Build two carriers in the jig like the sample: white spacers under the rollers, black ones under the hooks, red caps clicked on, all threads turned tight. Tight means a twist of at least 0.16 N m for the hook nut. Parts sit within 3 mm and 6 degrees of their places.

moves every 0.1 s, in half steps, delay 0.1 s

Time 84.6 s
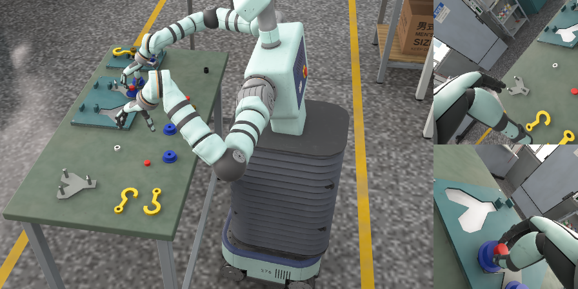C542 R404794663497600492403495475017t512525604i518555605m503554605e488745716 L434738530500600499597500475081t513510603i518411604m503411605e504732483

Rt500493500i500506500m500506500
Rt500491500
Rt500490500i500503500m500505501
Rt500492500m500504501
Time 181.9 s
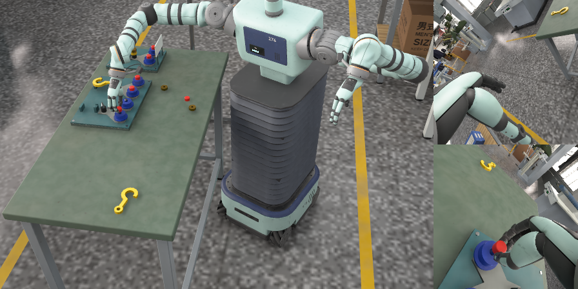C542 R397791625502600500462501408013t512529604i518557605m503553604e421740718 L588738545501600500557500582081t513510603i518411604m503411605e657732594

hold
hold
R498498502497500490500
R497498504493500481500
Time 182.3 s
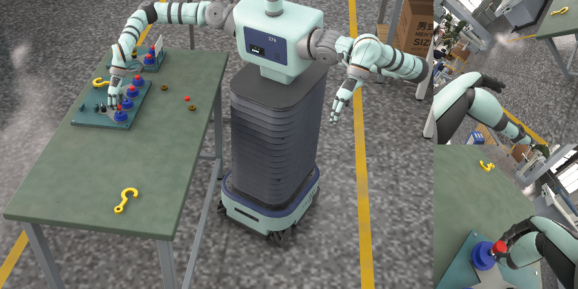C542 R397789625500600500462500408013t512529604i518557605m503553604e421739718 L588738545501600500557500582081t513510603i518411604m503411605e657732594

R497498504491500479500
R497498504493500481500
R497498504495500489500
R500496502
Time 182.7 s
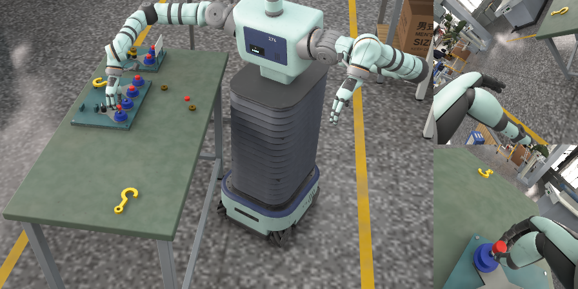C542 R396789625515599494462500408013t512529604i518557605m503553604e421740719 L588738545501600500557500582081t513510603i518411604m503411605e657732594

hold
hold
hold
hold
R502504502
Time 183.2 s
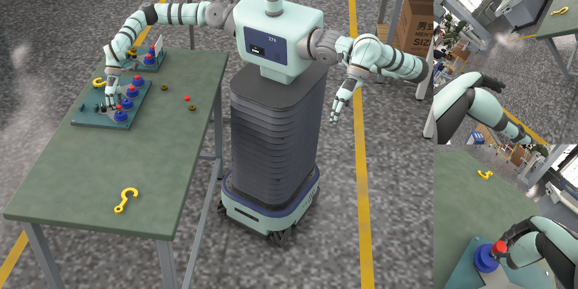C542 R396789625516598494462500408013t512529604i518557605m503553604e421741719 L588738545501600500557500582081t513510603i518411604m503411605e657732594

R502512502
R502514502
R502514502t503510497i499491498
R502516502e499506494
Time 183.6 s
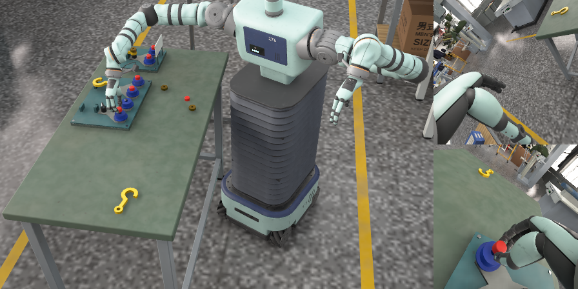C542 R396792625516599494462500408013t512529604i518557605m503553604e421742719 L588738545501600500557500582081t513510603i518411604m503411605e657732594

R502514502t503507498i499493498e499506494
R502508502t501502499i500498499e500506498
Rt499500500i500501500m500501500e500502498
R502502502500500498500t499499500i500501500m500502500
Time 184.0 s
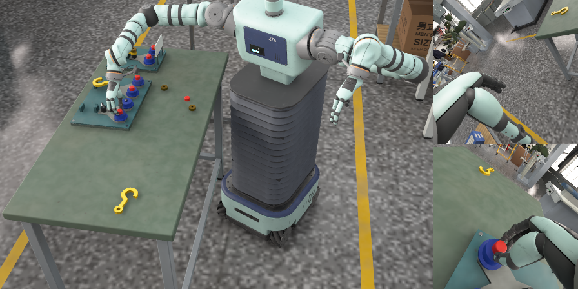C542 R396795625516599493462500408014t513529604i518558605m503552604e421742719 L588738545501600500557500582081t513510603i518411604m503411605e657732594

Rt500498500i500502500m500503501
Rt500497500i500502500m500504501
Rt500491500i500506500m500508501
Rt500488500m500511502
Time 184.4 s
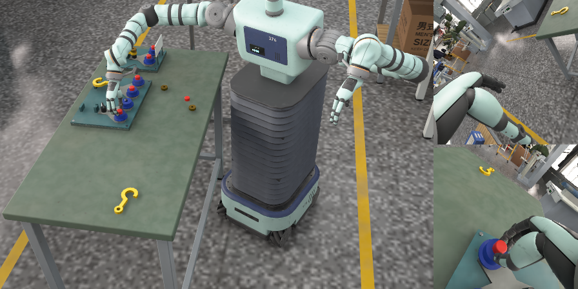C542 R396795625517598493462500408017t512527604i518560605m503554603e421742719 L588738545501600500557500582081t513510603i518411604m503411605e657732594

Rt500487500m500512502
Ri500499500m500511502
R500502502t500499501i500497500
Rt500502501i500497500m500507502
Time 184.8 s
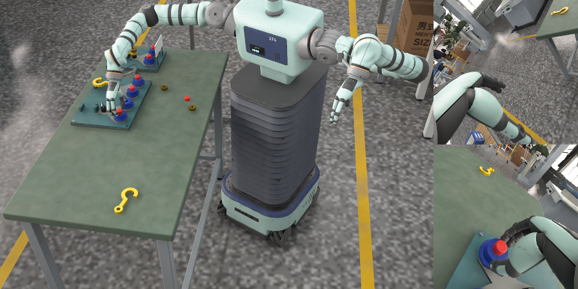C542 R396795625517598493462500408038t512514604i518564605m503565605e421742719 L588738545501600500557500582081t513510603i518411604m503411605e657732594

R502490502i500497500m500497501
R502466502i499497500m500494500
R500456498501500504500m500493500
R496472485504500513500
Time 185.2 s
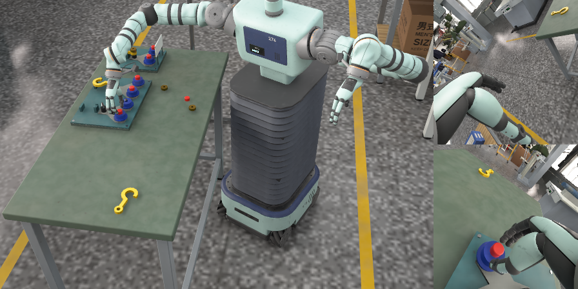C542 R396791625516598494462500408033t512517605i518561605m503564606e421741719 L588738545501600500557500582081t513510603i518411604m503411605e657732594

R493490475507500519500i500501500m500498500
R492498471509500521500
R491502475507500519500
R496506487
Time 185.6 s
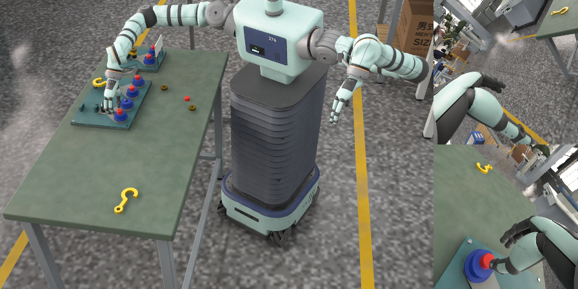C542 R394790619503600499462500408032t512517605i517561605m503561606e420741714 L588738545501600500557499582081t513510603i518411604m503411605e657732594

R500508500
R503514505
R502518502
R500526502t501500500
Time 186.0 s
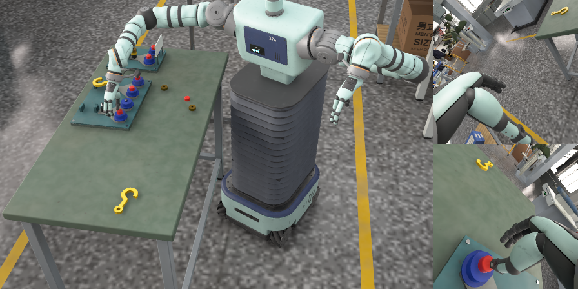C542 R394791619500600500462500408031t511518605i517561605m503561606e420742712 L588738545501600500557500582081t513510603i518411604m503411605e657732594

R500530502
R498530502t503500500
Rt504500501
Rt505500501
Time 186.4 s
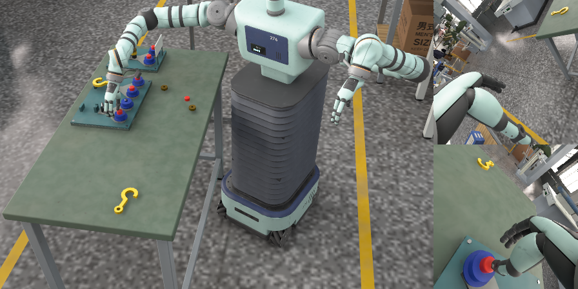C542 R394792619500600501462501408031t510517604i517561605m503561606e420743711 L589738545500600500557500582081t513510603i518411604m503411605e657732594

Rt506500501
R498520502
R498500502
R511476510496496499500t506500502
R542454530496488501500t505500501
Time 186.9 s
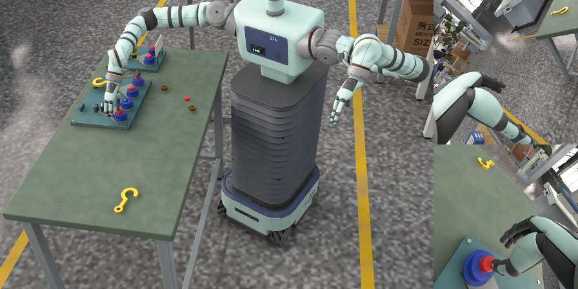C542 R394791619501600502462502408031t512517604i517561605m503561606e420743711 L588738545501600500557500582081t513510603i518411604m503411605e657732594

R574448551498474502500t499499500i500501500m500502499
R596466566498454500500
R605486571500436498500t497499500
R607496571500426498500t498499500
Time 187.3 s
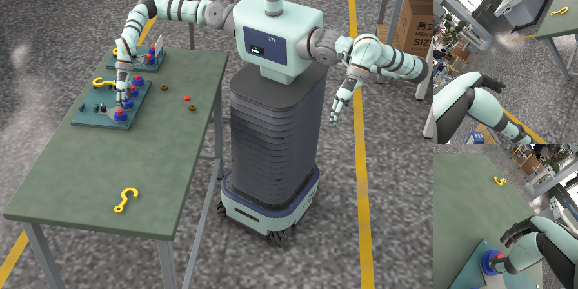C542 R408783628499600500482500402033t515517605i518562605m503562605e422733723 L588738545501600500557500582081t513510603i518411604m503411605e657732594

R605500571500422498500
R605500571500422498500
R607498571500422498500
R609500572502420498500
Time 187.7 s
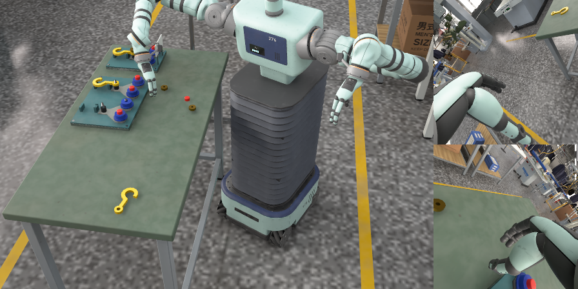C542 R431784643499600500537500407034t513516605i518562605m503563605e428721734 L588738545501600500557499582081t513510603i518411604m503411605e657732594

R606510569503422496500
R596528566501426496500
R576538553500438498500
R544540532502458498500e483552494
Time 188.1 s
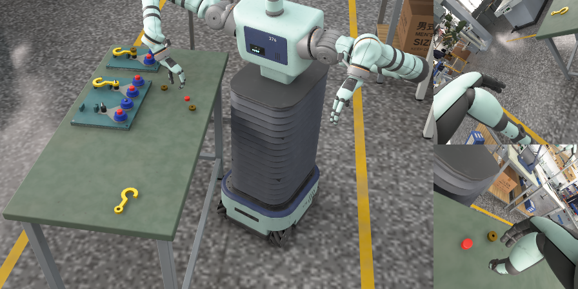C542 R453787657499600500582501443034t513516605i518562605m503563605e430716736 L588738545501600500557500582081t513510603i518411604m503411605e657732594

R520534515502476498500
R507516505500488498500
hold
hold
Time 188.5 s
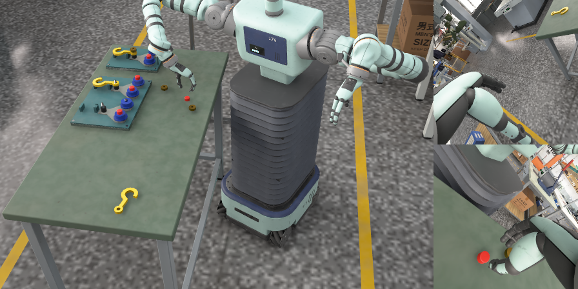C542 R460794661500600500592500462034t513516605i518562605m503563605e427724735 L588738545501600500557500582081t513510603i518411604m503411605e657732594

R501514504
R499530504
R499540504
R500544502t500504500i500497500m500498501
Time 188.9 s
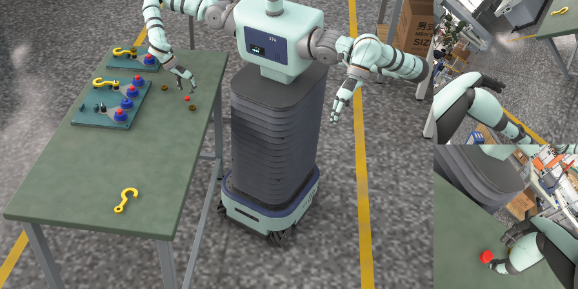C542 R460797661500600500592500462034t513516605i518562605m503563605e427727735 L588738545501600500557500582081t513510603i518411604m503411605e657732594

R500538502t500506500i500494500m500496501
R500528502t500506500m500495500
R502514502t500506500i500494500m500494500
Rt500505500i500494500m500494500
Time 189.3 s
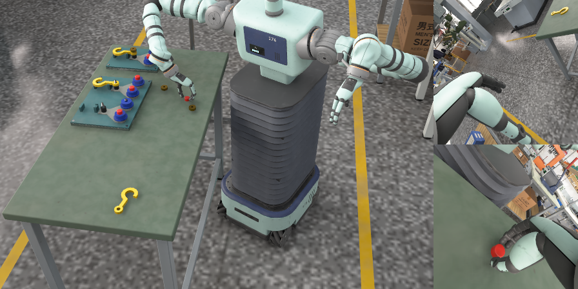C542 R459806662501600500592500462025t513521605i518558606m503560606e426735734 L588738545501600500557500582081t513510603i518411604m503411605e657732594

Rt500505500i500494500m500495500
Rt500501500i500499500m500494500
Rm500494499
Rt500500499m500494499
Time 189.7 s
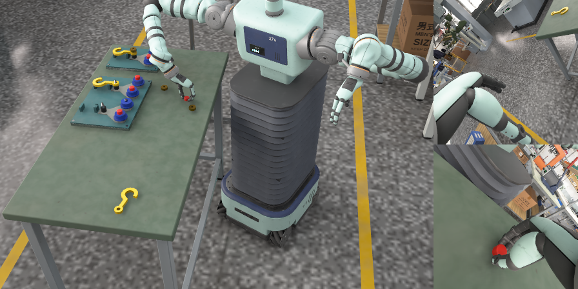C542 R460807662500600500592500462017t513524605i518554606m503553606e426735734 L588738545501600500557500582081t513510603i518411604m503411605e657732594

Rt500507498i500494498m500500499
Rt500513497i500492498m500500499
R500494502t500509498i500495499
R500476502t501509498i500495499m500498499
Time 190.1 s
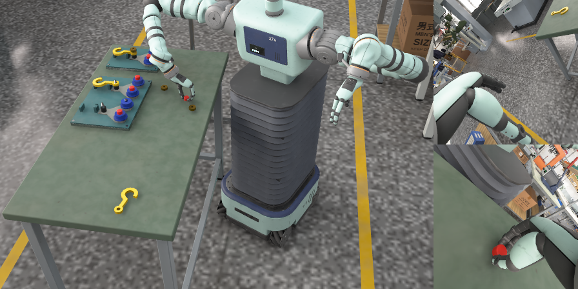C542 R459807662500600500592500462015t512524605i518553605m503552605e426735734 L588738545501600500557500582081t513510603i518411604m503411605e657732594

R500452502500502500500i499493498
R488420498500508500500t502509498i499492498m500497499
R471402492500516500500t502510498
R436416481500530500500t502511497i500491497
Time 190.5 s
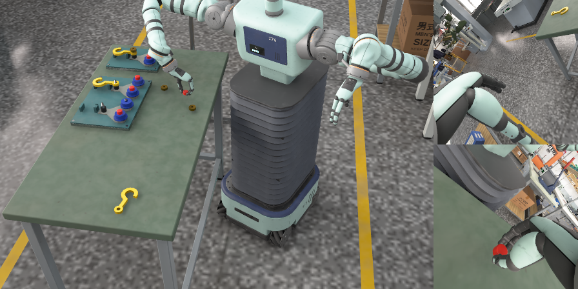C542 R458797661500600500591500459015t512525605i518553606m503552605e427726735 L588738545501600500557500582081t513510603i518411604m503411605e657732594

R401442470500542500500t502513497m501497499
R380470463500550500500
R372490462498556500500i499491497
R370498462498556500500
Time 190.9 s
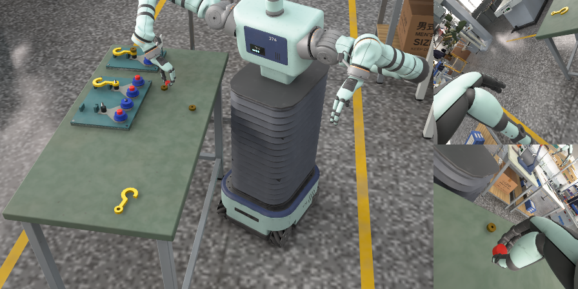C542 R439783655500600501576500435014t513525605i518553606m504551605e430716736 L588738545501600500557500582081t513510603i518411604m503411605e657732594

R374502462500556502500
R382510464500554502500
R395518467500548502500
R426526478500534502500
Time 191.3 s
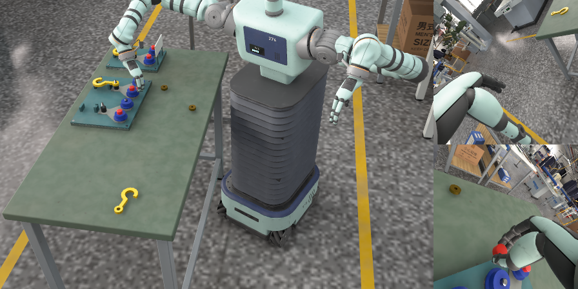C542 R411784647501600500543500410014t513525605i518553606m504551605e426727732 L588738545501600500557500582081t513510603i518411604m503411605e657732594

R461528489499522504500
R484516496
R496504501500504502500
hold
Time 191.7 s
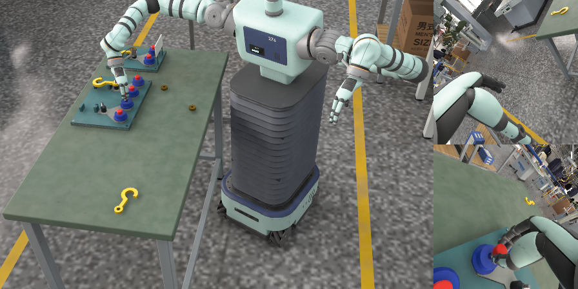C542 R401790643500600500526500403014t513525605i518553606m504551605e424733729 L588738545501600500557500582081t513510603i518411604m503411605e657732594

hold
R500502502503500492500
R499504504508500485500
R499510504506500487500
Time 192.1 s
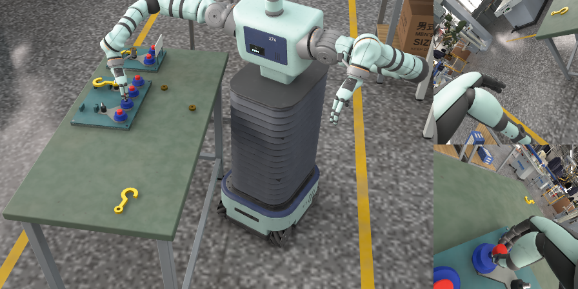C542 R400790643503600501525500403014t513525605i518553606m504551605e424734728 L588738545501600500557500582081t513510603i518411604m503411605e657732594

R500514502
R502516502
R502512502t502510497i500493498m500498499
R502508502t501503499i500497499m500499500
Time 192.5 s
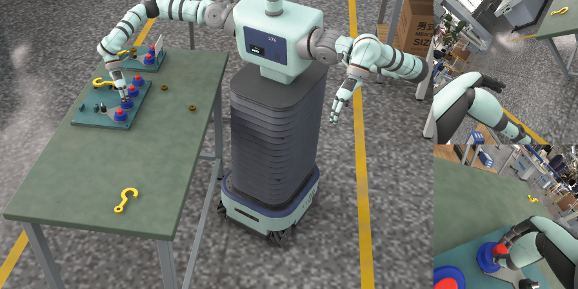C542 R400793644509600504526501403014t513525605i518553606m504551605e423737727 L588738545501600500557500582081t513510603i518411604m503411605e657732594

Rt500499500i500501500m500501500
Rt500499500m500502500
Rt500498500i500502500m500503500
Rt500498500i500503500
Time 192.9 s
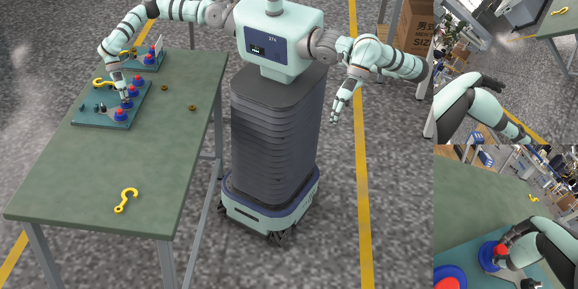C542 R400794644508600504525501403017t513524605i518554606m504552605e423737726 L588738545501600500557500582081t513510603i518411604m503411605e657732594

Rt500494500i500506500m500507501
Rt500492500i499509500m500511501
Ri499506500m500511501
Rt500498500m500510501
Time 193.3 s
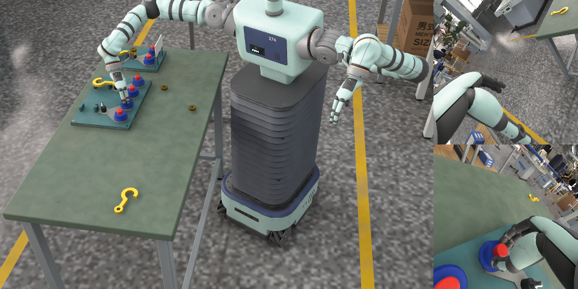C542 R400795644508600504525501403027t512519605i518560606m504557605e423737727 L588738545501600500557500582081t513510603i518411604m503411605e657732594

Ri500499500
Rt500501500m499500500
R502488502m500496500
R502468502
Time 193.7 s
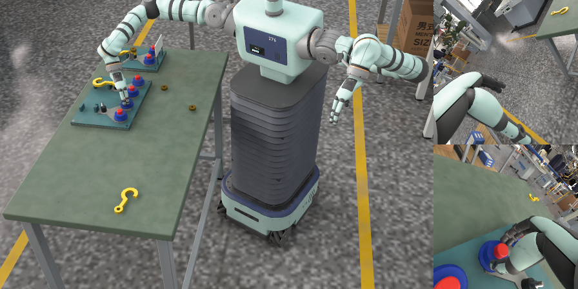C542 R400795644509600504525501403035t512516605i517562606m503566605e423738727 L588738545501600500557499582081t513510603i518411604m503411605e657732594

R503462496499500504500m500497500
R502476484497500508500
R505492476495500509500
R506500475495498509500
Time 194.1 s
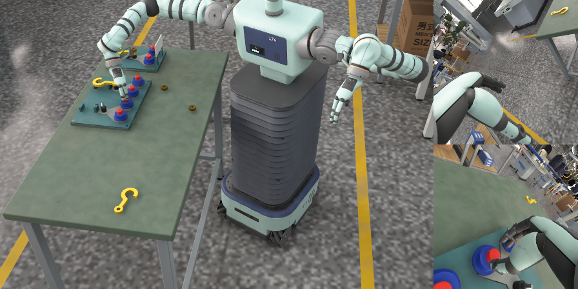C542 R401789642506600503525501403032t512517605i517562606m503561605e423735726 L588738545501600500557500582081t513510603i518411604m503411605e657732594

R503504480495500507500
R503506492497500504500
R502510500e499502496
R502514502
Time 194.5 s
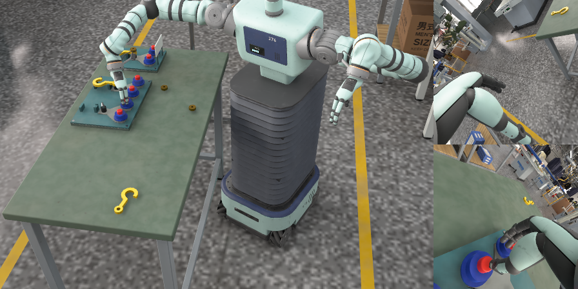C542 R401791638501600500526500403032t512517605i517562606m503561605e423737725 L588738545501600500557499582081t513510603i518411604m503411605e657732594

R502522502t500501500
R500530502500500500500
R498534502t502502500
Rt503502500
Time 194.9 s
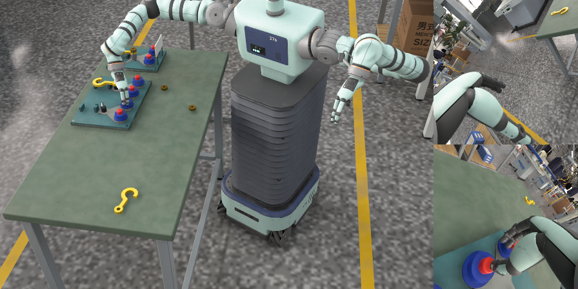C542 R401791638499600501526501403032t511516604i517562606m503561605e422737724 L589738545500600500557500582081t513510603i518411604m503411605e657732594

hold
hold
Rt504502501
R498520502t504503501
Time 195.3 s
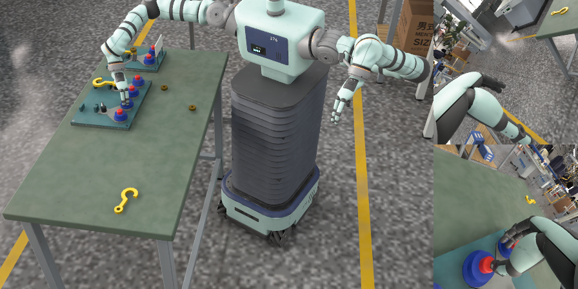C542 R401792638499600502526502403032t511517604i517562606m503561605e422737724 L589738545500600500557500582081t513510603i518411604m503411605e657732594

R498500502
R516478504494496497500t504502501
R553456507494490497500
R591450515498480500500t500495500i500504500m500505500
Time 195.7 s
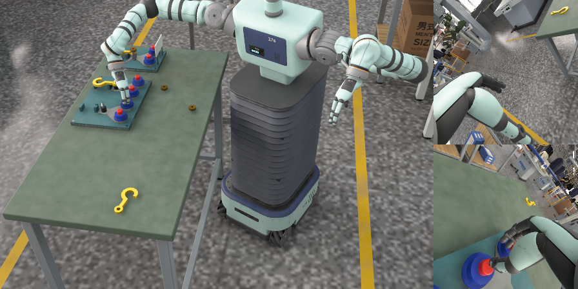C542 R403789638500600501528501404030t515519605i517562606m503561605e423736725 L587738544501600500557499582081t513510603i518411604m503411605e657732594

R619466516498466500500t498493500i500505500
R629486516500454498500
R629496514500448498500
R629502516500444498500
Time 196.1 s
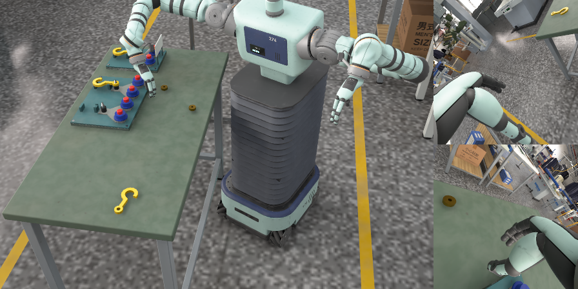C542 R429783641499600500553501415041t513513605i517566606m503566605e425728730 L589738545501600500557500582081t513510603i518411604m503411605e657732594

R631504516500442498500
R627512515500444498500
R615528516500448498500
R587540512500456498500
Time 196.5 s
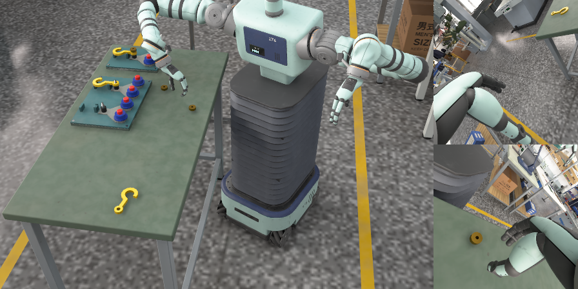C542 R457786643499600500583501444041t513512605i517566606m503566605e423733726 L588738545501600500557500582081t513510603i518411604m503411605e657732594

R548540507500470498500
R520530503500484498500
R506514503
R501502504500498500500
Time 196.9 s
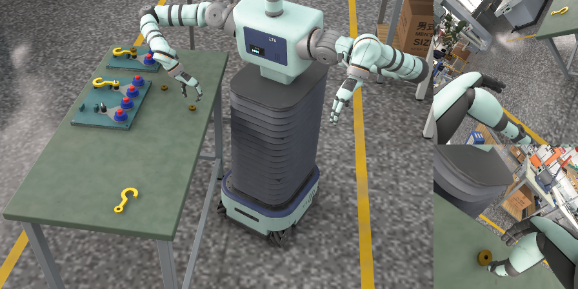C542 R466794644500600500592500461041t513512605i517566606m503566605e422744720 L588738545501600500557499582081t513510603i518411604m503411605e657732594

hold
hold
R498512500e498502498
R498528500
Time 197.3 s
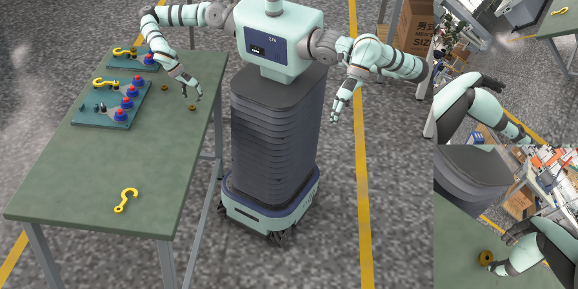C542 R466795645500600500592500462041t513512605i517566606m503566605e422744720 L588738545501600500557500582081t513510603i518411604m503411605e657732594

R498538502
R500542502t500504500i500497500m500497500
R502536502t500507500i500495500m500495500
R502526502i500494500m500495500
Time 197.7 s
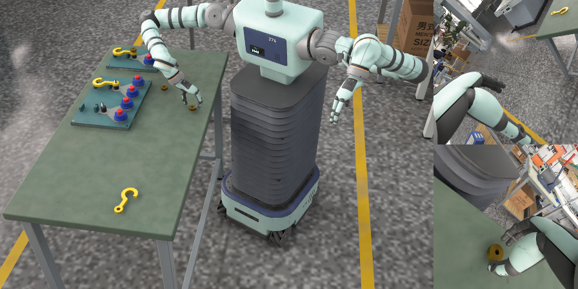C542 R466804644500600501592500462038t513514605i517565606m503565605e422749719 L588738545501600500557500582081t513510603i518411604m503411605e657732594

R500514502t500505500i500494500m500495500
Rt499505500i500494500m500495500
Ri500494500m500495500
Rt499500500i500498500m500495500
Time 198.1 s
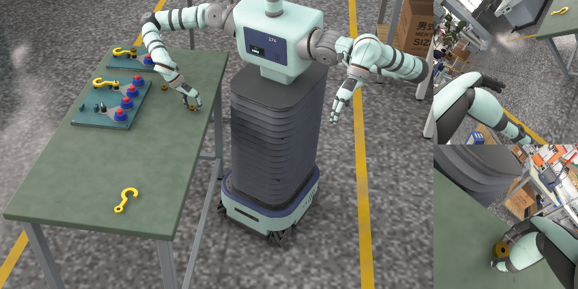C542 R466807644500600500592500462026t513520605i517558606m503558605e423751719 L588738545501600500557500582081t513510603i518411604m503411605e657732594

hold
Rt501506498i500495498m500499499
Rt501512497i500493498m500499499
hold
